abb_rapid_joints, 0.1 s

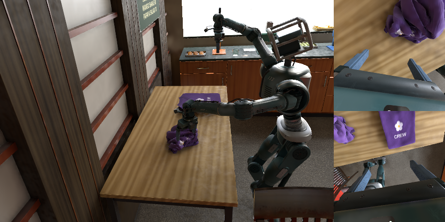R joints 150 48 -122 76 -58 115 -157, 419 -358 1316, 0 -1 -100, 1 -100 1, 110. L joints 97 39 -108 72 103 -68 -14, 595 242 971, 15 -14 -98, -70 -71 0, 110. Torso joints 426. Base. Camera 423 1525 1811, 19 -87 -46, -98 -17 -7
T_ROB_R: MoveAbsJ [150.3,48.1,-121.6,75.6,-57.9,115.4,-156.9], vmax, fine, tool0;
T_ROB_R: g_MoveTo 110.0;
T_ROB_L: MoveAbsJ [97.4,38.7,-108.1,71.8,102.9,-67.7,-14.2], vmax, fine, tool0;
T_ROB_L: g_MoveTo 110.0;
Set_torso [425.7];
Set_base [0.0,0.0,0.0];

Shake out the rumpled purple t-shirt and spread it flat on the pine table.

T_ROB_R: MoveAbsJ [150.2,48.0,-121.6,75.5,-57.9,115.4,-157.0], vmax, fine, tool0;
T_ROB_L: MoveAbsJ [96.3,37.8,-107.8,70.3,102.9,-67.1,-15.6], vmax, fine, tool0;
